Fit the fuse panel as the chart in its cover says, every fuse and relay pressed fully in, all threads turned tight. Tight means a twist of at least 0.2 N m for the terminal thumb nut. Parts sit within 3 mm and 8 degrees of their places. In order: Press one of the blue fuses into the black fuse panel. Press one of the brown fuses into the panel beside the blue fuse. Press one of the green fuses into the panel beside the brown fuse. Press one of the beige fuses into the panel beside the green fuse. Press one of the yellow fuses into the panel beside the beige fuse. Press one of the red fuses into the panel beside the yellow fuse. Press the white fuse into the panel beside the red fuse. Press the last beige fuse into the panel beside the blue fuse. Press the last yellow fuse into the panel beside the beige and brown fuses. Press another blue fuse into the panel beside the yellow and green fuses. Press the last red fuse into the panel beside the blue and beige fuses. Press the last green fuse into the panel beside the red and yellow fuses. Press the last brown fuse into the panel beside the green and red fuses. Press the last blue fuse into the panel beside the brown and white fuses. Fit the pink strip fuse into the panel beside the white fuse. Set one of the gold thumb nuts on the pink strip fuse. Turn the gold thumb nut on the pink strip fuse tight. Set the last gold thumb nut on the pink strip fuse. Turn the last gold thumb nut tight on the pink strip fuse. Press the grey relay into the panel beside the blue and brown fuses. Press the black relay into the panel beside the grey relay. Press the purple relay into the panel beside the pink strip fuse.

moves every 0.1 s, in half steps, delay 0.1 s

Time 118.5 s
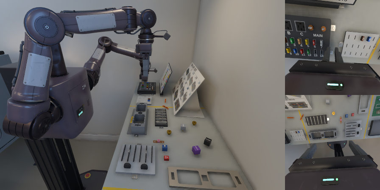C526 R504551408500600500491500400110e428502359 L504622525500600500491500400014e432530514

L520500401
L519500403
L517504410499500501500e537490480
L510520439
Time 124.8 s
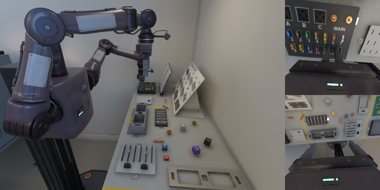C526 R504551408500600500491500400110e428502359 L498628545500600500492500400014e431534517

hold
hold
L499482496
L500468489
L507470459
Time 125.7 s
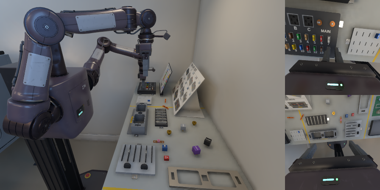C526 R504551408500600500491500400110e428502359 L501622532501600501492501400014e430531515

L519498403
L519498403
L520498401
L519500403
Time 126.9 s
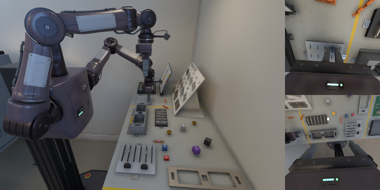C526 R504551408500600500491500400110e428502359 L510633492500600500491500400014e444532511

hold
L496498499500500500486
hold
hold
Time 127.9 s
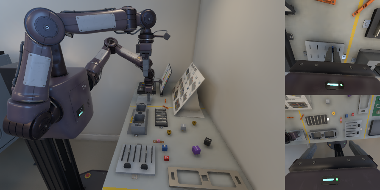C526 R504551408500600500491500400110e428502359 L510632492500600500491500400004e443532511

L493446513
L489438528
L483458556
L476484583
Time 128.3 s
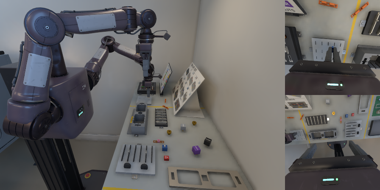C526 R504551408500600500491500400110e428502359 L509622495501600499491499400004e438529511

L471498596
L470500597
L471498596
L471498593503500500500e489498503
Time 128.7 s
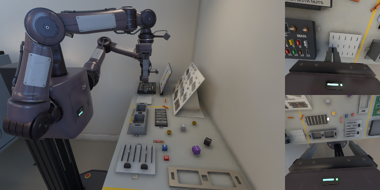C526 R504551408500600500491500400110e428502359 L504620515500600499491499400004e431531514

L471498590e494496500
L474500582
L483512556
L490524527
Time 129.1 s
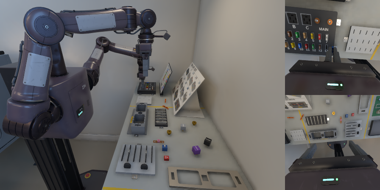C526 R504551408500600500491500400110e428502359 L498621535500600500491500400004e428531515

L494518508
hold
hold
hold
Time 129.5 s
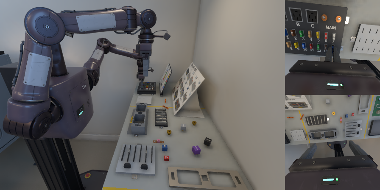C526 R504551408500600500491500400110e428502359 L497624539500600500491500400004e428532516

hold
hold
L497502497
L497508497
L497508497
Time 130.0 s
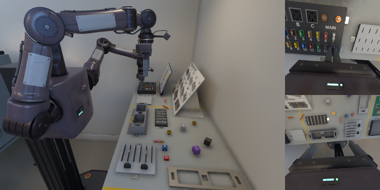C526 R504551408500600500491500400110e428502359 L497625539500600500491500400004e428533517

L497508497
L497512497
L496520499
L496532499
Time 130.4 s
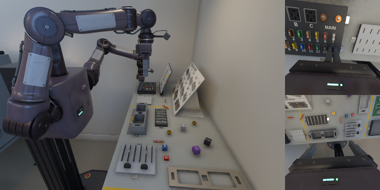C526 R504551408500600500491500400110e428501359 L497626539501600500491501400004e428534517

L496536499
L496532499
hold
hold
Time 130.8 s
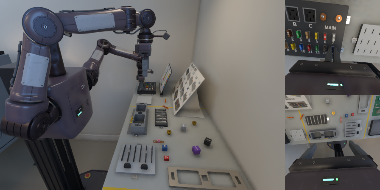C526 R503551408500600500491500400110e429502359 L497628539501600501491501400004e429535518

L497514497499500501500
L499502499500500500510
L499498499
hold
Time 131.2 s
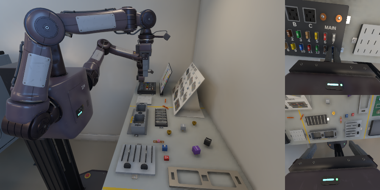C526 R504551408500600500491500400110e429502359 L497628539500600501491501400004e428534517

hold
hold
hold
hold
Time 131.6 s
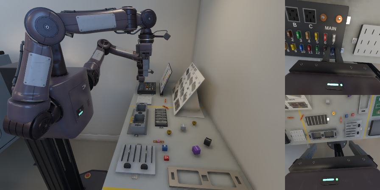C526 R504551408500600500491500400110e428502359 L498628539501600501491501400014e428534518

hold
L497480497
L497462494500502500500
L494450475500518500500
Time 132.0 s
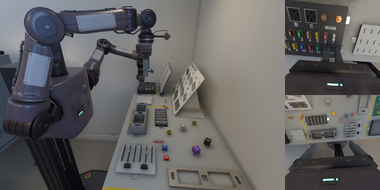C526 R504551408500600500491500400110e428502359 L498625539501600501491501400014e427534517

L493450450500538500504e489462477
L492464426500558500500
L489482409500572500507
L489492404500576500500
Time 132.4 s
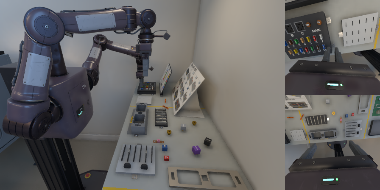C526 R504551408500600500491500400110e428501359 L497617527501600501459501409014e424526513

L489492407500578500510
L489492407500578500500
L489492404500576500500
L489492407499574501500
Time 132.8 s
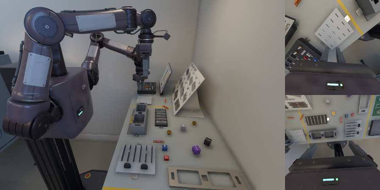C526 R504551408500600500491500400110e428502359 L495616506501600501415501448024e421522510

L490492414499568501504e511500497
L492494435500552500500
L493496456500536500500
L494496477500518500500
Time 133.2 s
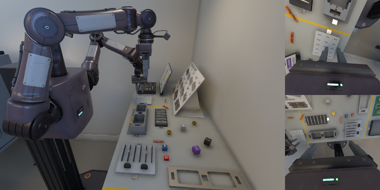C526 R504551408500600500491500400110e428502359 L493614490501600500400501491028e422520508

L497498492
hold
hold
hold
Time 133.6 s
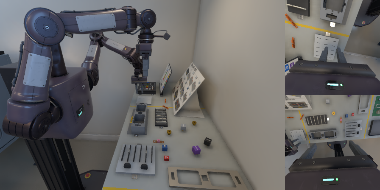C526 R504551408500600500491500400110e428502359 L493614488501600500400501496028e423520507

hold
B502497498
B509490494
B519479488
B529468482
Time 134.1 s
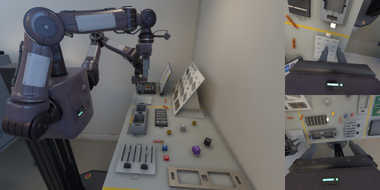C526 R504551407500600499490499401110e429502357 L494614486501600500400501496028e425520505

L506498489501502501500 B535460477
B539457475
L497498497500500500500 B539457475
B536459477
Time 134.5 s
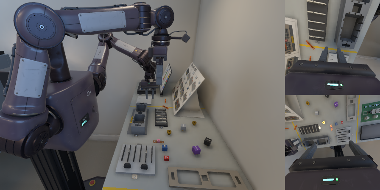C526 R519551379500600500483500401110e439502337 L514614460500600500400500504028e445520485

B530465480
B523474485
L494498503 B514485490
hold
